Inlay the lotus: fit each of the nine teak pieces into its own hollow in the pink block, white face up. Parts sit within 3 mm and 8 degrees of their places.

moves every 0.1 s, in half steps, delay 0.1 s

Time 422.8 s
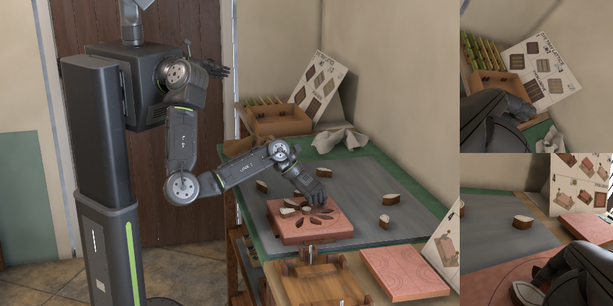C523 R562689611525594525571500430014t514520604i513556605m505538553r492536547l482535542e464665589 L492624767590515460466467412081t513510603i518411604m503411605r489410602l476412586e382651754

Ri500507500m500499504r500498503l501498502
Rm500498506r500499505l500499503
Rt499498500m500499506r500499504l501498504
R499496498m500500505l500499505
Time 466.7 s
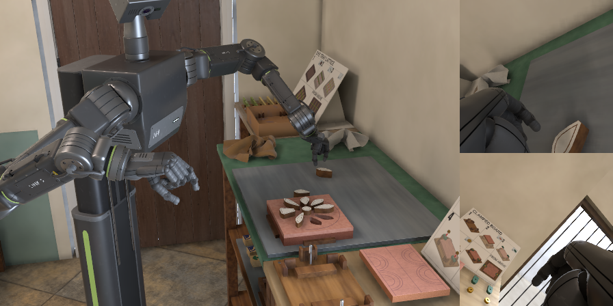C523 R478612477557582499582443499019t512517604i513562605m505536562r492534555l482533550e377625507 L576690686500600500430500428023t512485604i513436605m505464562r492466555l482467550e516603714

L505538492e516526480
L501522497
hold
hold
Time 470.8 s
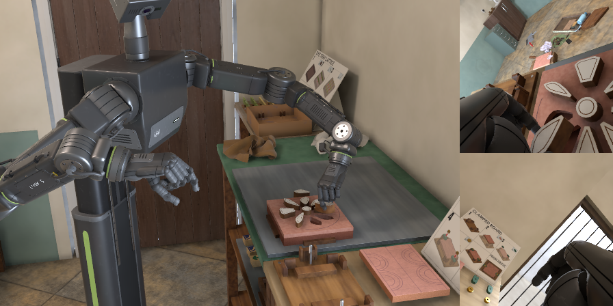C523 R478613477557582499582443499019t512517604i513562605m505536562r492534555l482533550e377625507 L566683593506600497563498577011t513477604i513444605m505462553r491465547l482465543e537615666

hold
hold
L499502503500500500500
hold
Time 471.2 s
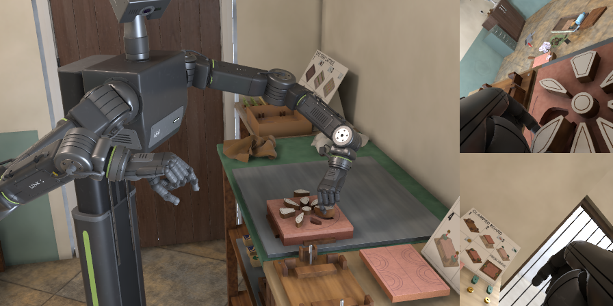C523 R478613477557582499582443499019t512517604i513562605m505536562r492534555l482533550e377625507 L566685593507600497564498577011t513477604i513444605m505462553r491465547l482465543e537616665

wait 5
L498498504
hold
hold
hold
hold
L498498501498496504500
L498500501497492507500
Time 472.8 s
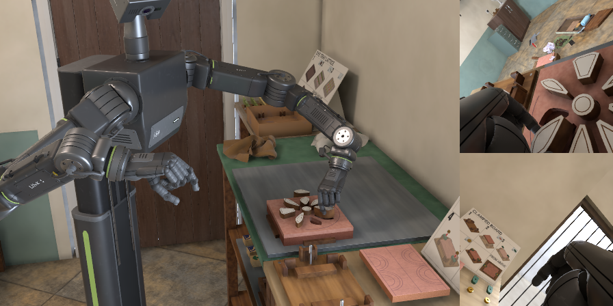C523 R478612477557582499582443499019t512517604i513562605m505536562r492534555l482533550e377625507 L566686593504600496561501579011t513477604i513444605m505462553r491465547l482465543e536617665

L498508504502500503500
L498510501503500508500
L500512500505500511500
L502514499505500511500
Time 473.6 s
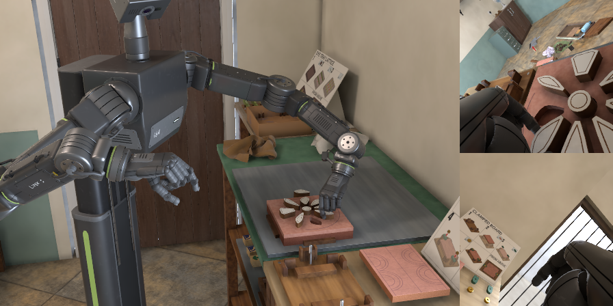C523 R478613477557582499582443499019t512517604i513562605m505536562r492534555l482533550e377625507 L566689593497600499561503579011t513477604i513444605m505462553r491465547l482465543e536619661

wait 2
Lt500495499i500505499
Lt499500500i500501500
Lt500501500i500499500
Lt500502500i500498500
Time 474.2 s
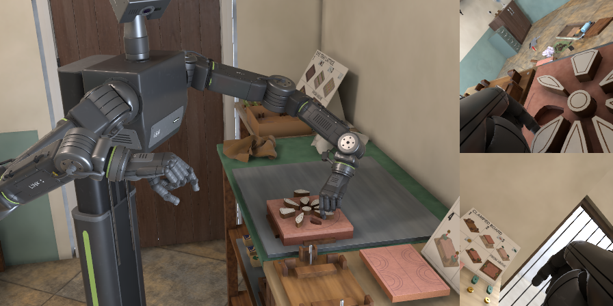C523 R478613477557582499582443499019t512517604i513562605m505536562r492534555l482533550e377625507 L566689593497600499561503579013t513478604i513443605m505462553r491465547l482465543e536619660

Lt500502500i500498500
Li500498500
Lt500502500m500500501r500500501l500500501
Lt500502500m500501505l500501503
L499488503t500502500i500499500m500500505r500501505
L499468503m500500505r500501504l500502504
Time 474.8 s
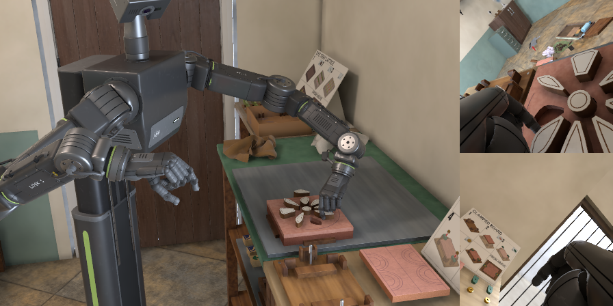C523 R478613477557582499582443499019t512517604i513562605m505536562r492534555l482533550e377625507 L566689593497600499561503579017t513481604i513440605m505463556r491465548l482466545e536619660

L498452511501498502500m500500505l500500503
L495450529503496505500r500500502
L492458560508494509500l501500501e503468553
L488470596511490514500r500500502l501500501e497472576
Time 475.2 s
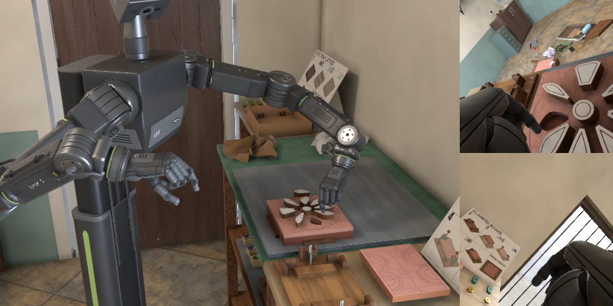C523 R478613477558582500582442499019t512517604i513562605m505536562r492534555l482533550e377625507 L565683595496600500560502580018t513482604i513439605m505463561r491466552l481466548e536617663

L485482627515488519500m500500501e491474589
L485492646517484522500r500500502l500500501e484482596
L483500654518484524500e481488591
L482506655518484524500e476492587
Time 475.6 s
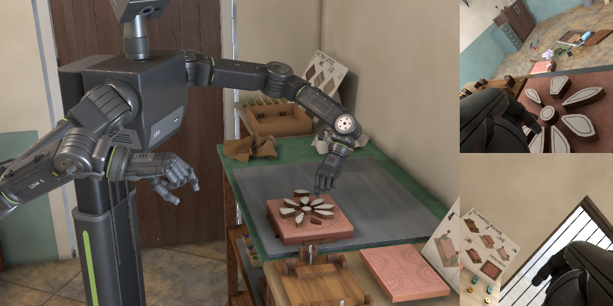C523 R478612477558582500582442499019t512517604i513562605m505536562r492534555l482533550e377625507 L563680614487599507554501584018t513482604i513439605m505463562r491466554l482467549e536612676

L483512640515486523500
L486522614512488518500
L489522579509492513500
L493518545
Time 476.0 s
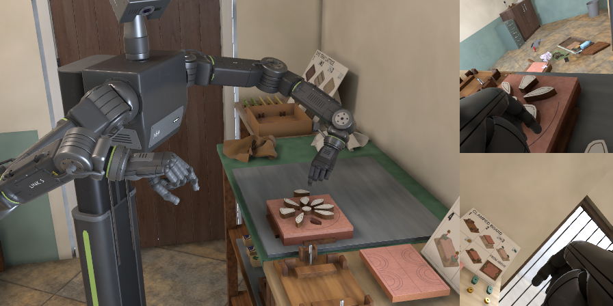C523 R478612477558582499582442499019t512517604i513562605m505536562r492534555l482533550e377625507 L561682634476596513548501588018t513482604i513439605m505463562r491466555l482467549e532612688

L497508521
hold
hold
hold
L477518512500498500500t500503501i500497500
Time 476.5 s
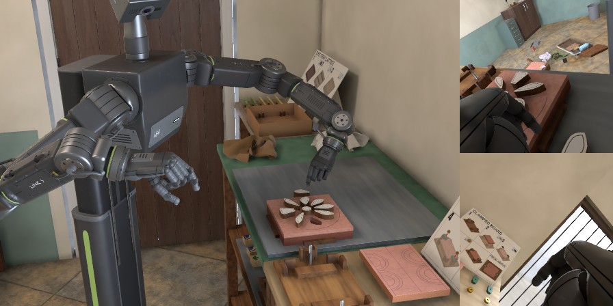C523 R478612477557582499582443499019t512517604i513562605m505536562r492534555l482533550e377625507 L560684638473595514547500588018t513482604i513439605m505463562r491466555l482467549e531613690

L459536522t500506501i500495500
L448552527t500505500
L453556526
L467550519
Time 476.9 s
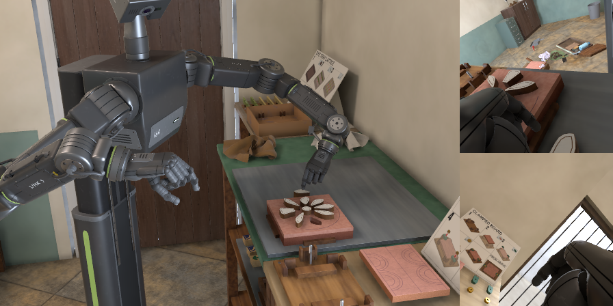C523 R478612477557582500582443499019t512517604i513562605m505536562r492534555l482533550e377625507 L556688640473595514546500589025t513486605i513435605m505463562r491466555l482467549e529614694

L480538510
L489524505
hold
L497504502
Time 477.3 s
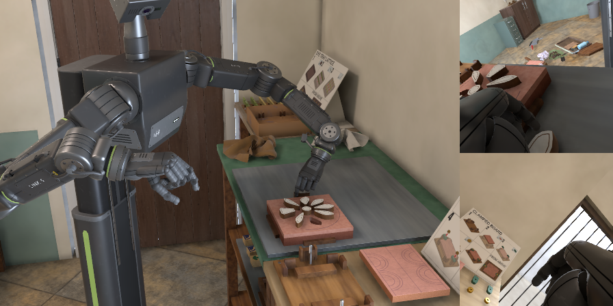C523 R478612477557582499582443499019t512517604i513562605m505536562r492534555l482533550e377625507 L552695642473595514546500589026t512487604i513434605m505463562r491466555l482467549e527617695

hold
hold
Lt500494500i499506500
Lt500488500i499511500
Lt500496500i500503500
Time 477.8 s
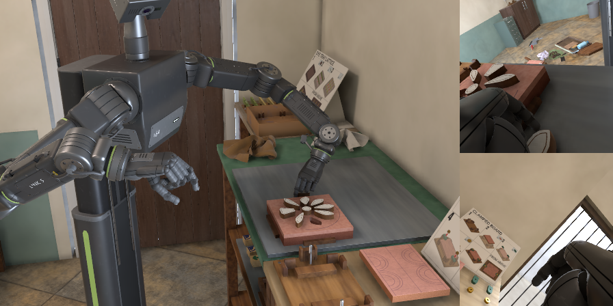C523 R478612477557582499582443499019t512517604i513562605m505536562r492534555l482533550e377625507 L552695642473595514546500589025t513486604i513435605m505463562r491466555l482467549e527617696

Lt500492499i501508499m500500498r500500499l501500499
Lt500499500i501504499m499500500r500500501l501501501
Lt501494499i501509498m500500499r500500499l501500500
Lt501490498i501512497m500500497r500500498l500500498
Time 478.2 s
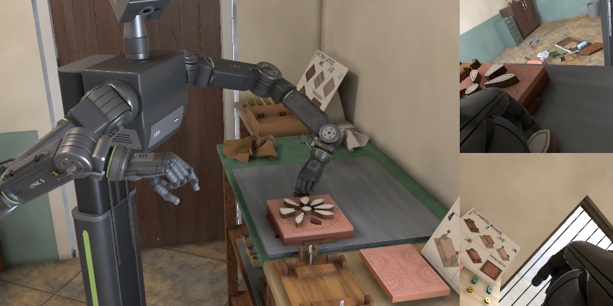C523 R478612477557582499582443499019t512517604i513562605m505536562r492534555l482533550e377625507 L552695642473595514546500589015t512480604i513442605m505463561r492466555l482467550e527617695

Lt501489497
L498486501t501488497r500500498e504490499
L498462501m500500497r500500498l501500498e503478508
L499436496500494500500t500495499r500500498e497462521
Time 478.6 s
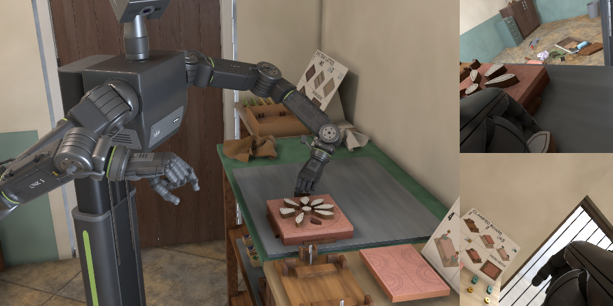C523 R478612477557582499582443499019t512517604i513562605m505536562r492534555l482533550e377625507 L552695642473595514546500589002t513472603i514451603m505463558r492466553l482467547e527616696

L500416486501482497500t500498500i500503500m500500497r500500498l501500498
L500416471503462493500t499507503i499493503m500500506r500500504l500501504
L500438471504462495500t499504502i499494502m500500506
Lt500505502i499493502l500500503
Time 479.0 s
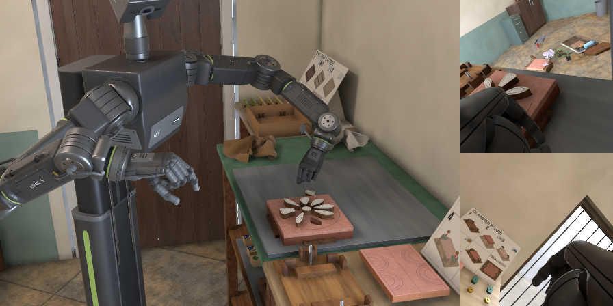C523 R478612477557582499582443499019t512517604i513562605m505536562r492534555l482533550e377625507 L552683639474596512536498593002t513472603i513451604m505464559r492466553l483467548e526609701

Ll500500501
L501496497t500501500m500500501
hold
hold
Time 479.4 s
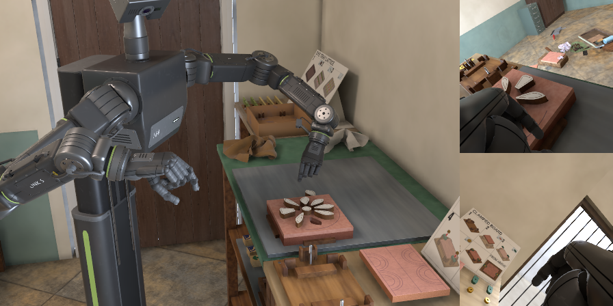C523 R478612477557582499582443499019t512517604i513562605m505536562r492534555l482533550e377625507 L552680637473596511528497596008t513475605i513446605m505463562r492466555l482468550e525609702

L499500503498488497500t500501500i500499500
L501500504497472492500t500507500i500494500
L504502509498446487500t500512500i500488500
L506504513499422479500t500511500
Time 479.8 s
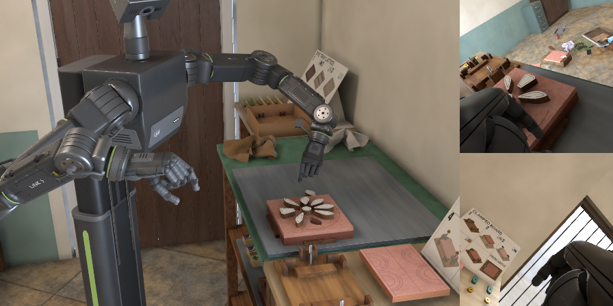C523 R478612477557582499582443499019t512517604i513562605m505536562r492534555l482533550e377625507 L553681637475596508521497598012t513478604i513443606m505463562r492466555l482468550e523608705

L507504515501404476500
L509504513501394473500
L507502510503394475500
L503500505503398475500
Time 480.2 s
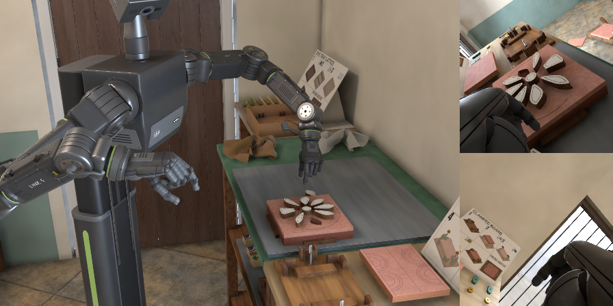C523 R478612477558582499582442499019t512517604i513562605m505536562r492534555l482533550e377625507 L554682639483599502479494598025t513487604i513434606m505463562r492466555l482468550e517606713

L504500502507400474500
L507500500511396476500
L513500501515392476500
L518498502518388476500
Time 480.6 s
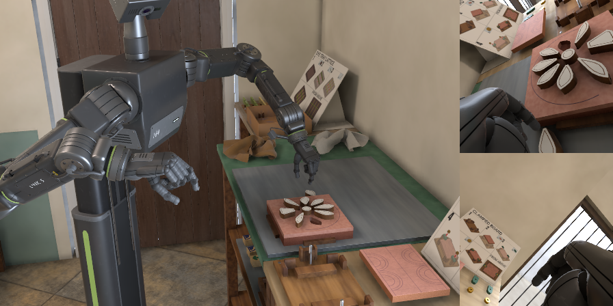C523 R478612477557582499582443499019t512517604i513562605m505536562r492534555l482533550e377625507 L555683641494600502432494573026t513487604i513434606m505463562r492466555l482468550e512606718

L519498504522386479500
L518500502524388482500e565538420
L512502500521402489500e582492402
L510502501519424492500e587444391
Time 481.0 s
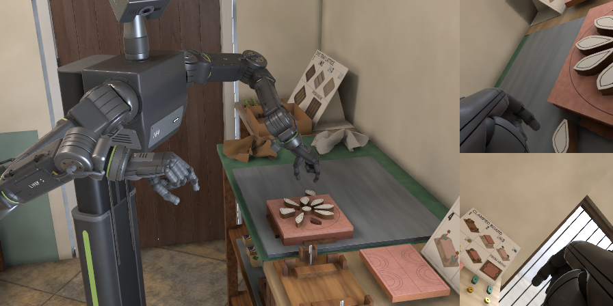C523 R478612477557582499582443499019t512517604i513562605m505536562r492534555l482533550e377625507 L558684641499599512401497515026t513487604i513434606m505463562r492466555l482468550e521612707

L509498506516448495500e570430409
Le543444441
hold
hold
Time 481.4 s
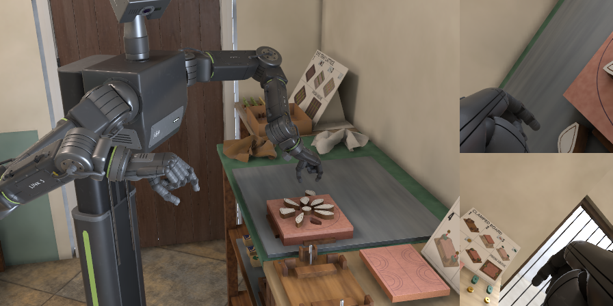C523 R478613476557582499582443499019t512517604i513562605m505536562r492534555l482533550e377625507 L559684641497598518401500488026t513487604i513434606m505463562r492466555l482468550e529603697

hold
hold
L501518497
L501538494
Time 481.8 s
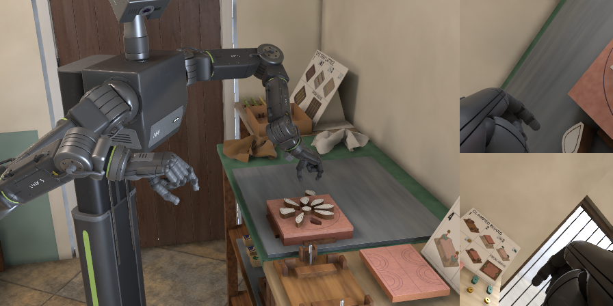C523 R478612477557582499582443499019t512517604i513562605m505536562r492534555l482533550e377625507 L559684642497598519401500486026t513487604i513434606m505463562r492466555l482468550e530603696

L503554493
L503558493
L502550496500500500500
L499540498
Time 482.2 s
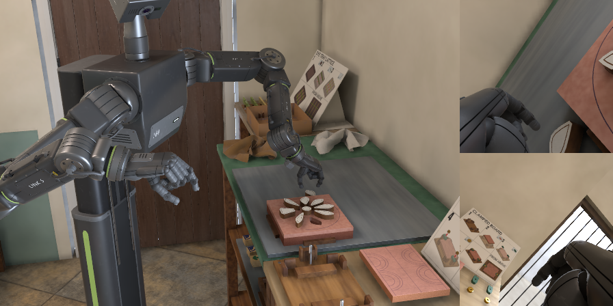C523 R478612477557582499582443499019t512517604i513562605m505536562r492534555l482533550e377625507 L560690641497598520401500486026t513487604i513434606m505463562r492466555l482468550e531606693

hold
hold
L498504501
hold
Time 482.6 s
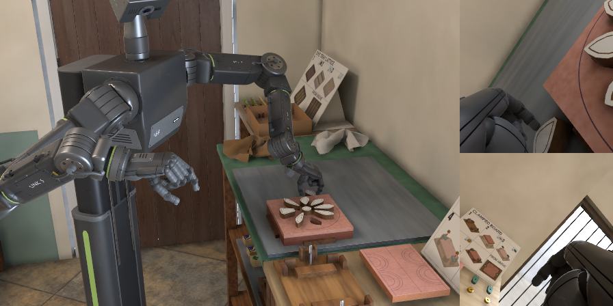C523 R478612477557582499582443499019t512517604i513562605m505536562r492534555l482533550e377625507 L560695640497598520401500486026t513487604i513434606m505463562r492466555l482468550e531609691

hold
hold
Lt500497500i500503500
Lt500491500i500509500
Lt500493500i500508500
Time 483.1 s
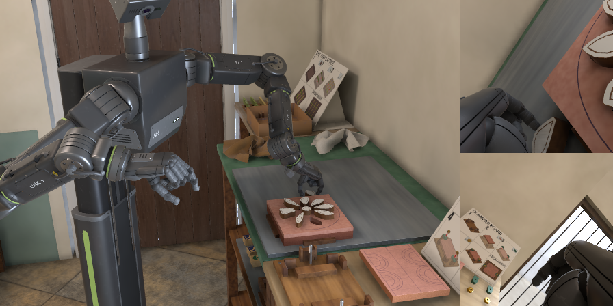C523 R478612477557582499582443499019t512517604i513562605m505536562r492534555l482533550e377625507 L560696640497598520401500486022t513484604i513437606m505463562r492466555l482468550e531609691

Lt500494499i500505499m500500499r500500499l500499499
Lt500500501i500503500m499500500r500500501l500499500
Lt500499500i500503499r500500501
Lt500495499i500508499m500500499r500500499l500500499
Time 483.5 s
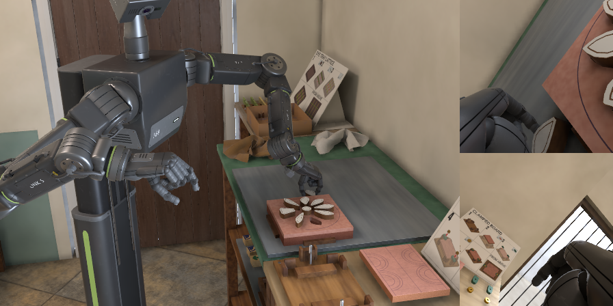C523 R478612477557582499582443499019t512517604i513562605m505536562r492534555l482533550e377625507 L560696640497598520401500486016t513481605i513442605m505463562r492466555l482467550e531609691

Lt501489497i501511497m501500497r500500497l500500498
L499494503t501489497l501500498e502494496
L499474503t501488497i502511497m500500497r500500498l501500498e501484502
L500450500500502500500m500500497r500500498l501500498e499468513
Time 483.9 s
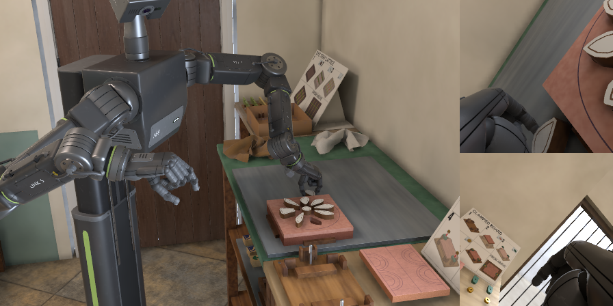C523 R478612477557582499582443499019t512517604i513562605m505536562r492534555l482533550e377625507 L560695640497598520401500486014t513480604i513444605m506464559r492466553l482467548e531609691

L497422492497514502500r500500498e491458527
L497406485494530506500m500500497r500500498l500500498e485448539
L495414467492558513500e480446546
L496434453489584517500m500500497r500500498l500500498e479454545
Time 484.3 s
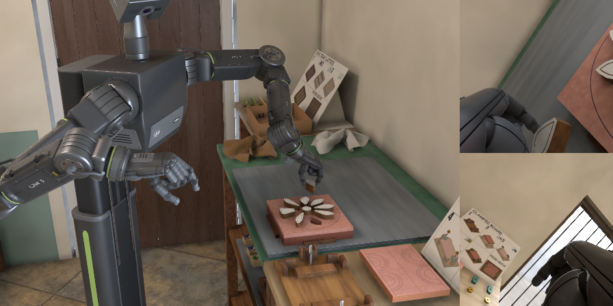C523 R478613477557582500582443499019t512517604i513562605m505536562r492534555l482533550e377625507 L560684639497598519400498495013t513479604i513444605m505463556r492466551l482467546e530604694

L495458441490602521500e480464532
L495474434491612523500e486480523
L495484429494618523500m500499499r500499498l500499499
L495490427497620521500
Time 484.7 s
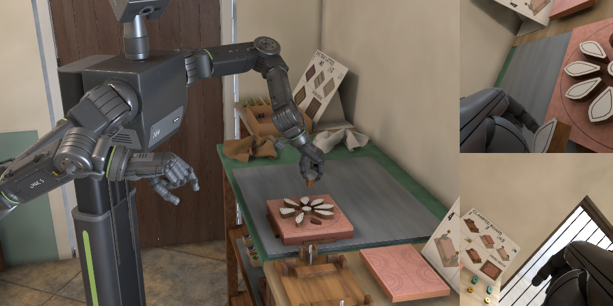C523 R478612477558582499582442499019t512517604i513562605m505536562r492534555l482533550e377625507 L559678630495598517411488545013t513479604i513444605m505463554r492466549l482467544e528597700

L495492427498620516500e522486460
L495494427500620512500e527494449
L495496427502620506500
L495498427498620501500r499499499l500499499
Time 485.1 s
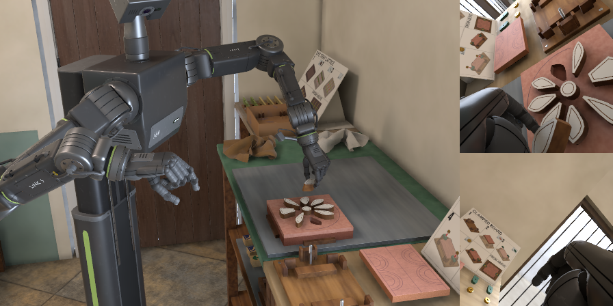C523 R478612477557582499582443499019t512517604i513562605m505536562r492534555l482533550e377625507 L558677619497598521456480588014t513479604i513444605m505463553r492466548l482466543e530595696

L494498428496622498500
L492498429491622494500
L490500430487624492500
L490500433483624492500
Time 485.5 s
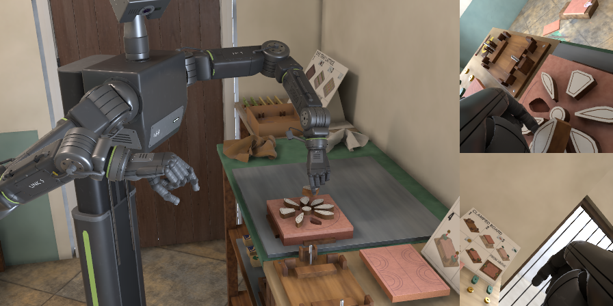C523 R478613477557582499582443499019t512517604i513562605m505536562r492534555l482533550e377625507 L558677608510598517517481597014t513479604i513444605m505463553r491465547l482465543e534598686

L491502434478624493500e515552431
L492502433473624496500e513550420
L494506435471622500500e512548401
L495508437469616504500e507548393
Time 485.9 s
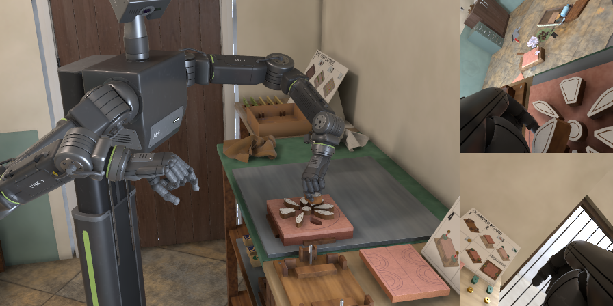C523 R478612477557582499582443499019t512517604i513562605m505536562r492534555l482533550e377625507 L557677597518598497572489568014t513479604i513444605m505463553r491465547l482465543e537606676

L497514447473598506500e502542394
L498522461479574504500
L497530478488546503500
L498534489
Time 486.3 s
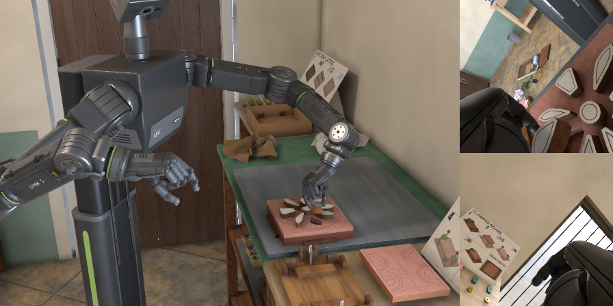C523 R478613476557582499582443499019t512517604i513562605m505536562r492534555l482533550e377625507 L557680588509597476597498525014t513479604i513444605m505463553r491465547l482465543e537612661

L498532497
L498526501
L499516503
hold
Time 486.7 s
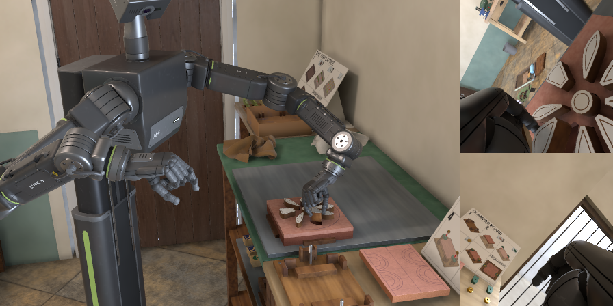C523 R478612477557582499582443499019t512517604i513562605m505536562r492534555l482533550e377625507 L557684587506596474598499519014t513479604i513444605m505463553r491465547l482465543e537616655

hold
hold
Lt502489498r500499500
hold
hold
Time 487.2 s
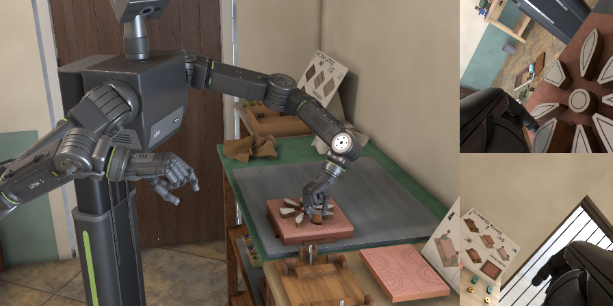C523 R478613477557582499582443499019t512517604i513562605m505536562r492534555l482533550e377625507 L557685587507596474598498519014t513479604i513444605m505463553r491465547l482465543e536617655

L498500504498496501500
L499502506498494501500
L497506507
L499508506500496500500
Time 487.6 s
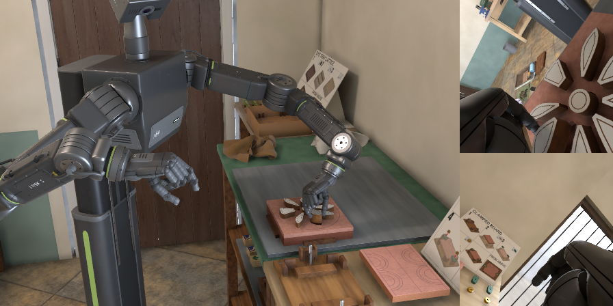C523 R478613477557582500582443499019t512517604i513562605m505536562r492534555l482533550e377625507 L557685587507596474598499520014t513479604i513444605m505463553r491464547l482465543e536617656

L497508507
L497508507
L498508504504498502500
L498510501507500503500
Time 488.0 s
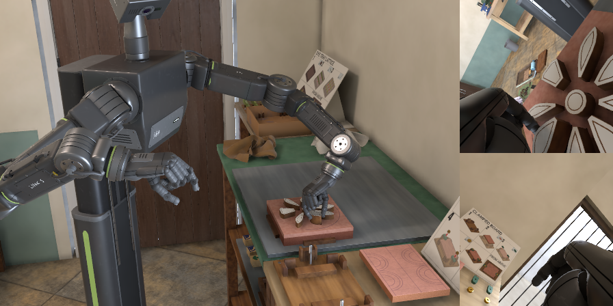C523 R478613477557582499582443499019t512517604i513562605m505536562r492534555l482533550e377625507 L557687587507596474598499522014t513479604i513444605m505463553r491464547l482465543e536618657

L499512498510500505500
L499512498510500505500
hold
L498504501
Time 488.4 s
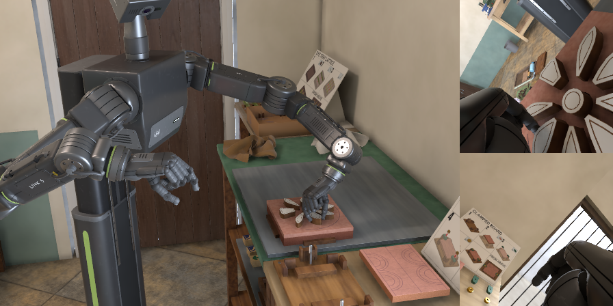C523 R478613477557582499582443499019t512517604i513562605m505536562r492534555l482533550e377625507 L557689587505598479598500522014t513479604i513444605m505463553r491464547l482465543e536619652

hold
hold
hold
hold
